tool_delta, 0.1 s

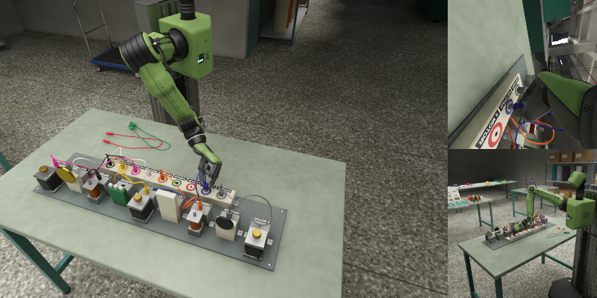R -68 718 641, -22 73 -65, 95 1 -31, 3, tips 15 34 125, 15 59 127, 7 45 62, -10 43 56. Base. Camera 796, -1 66 75, 100 1 0

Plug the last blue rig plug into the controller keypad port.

R505500504501500501497t502516495i503484495m500500500r500499501 B500500500
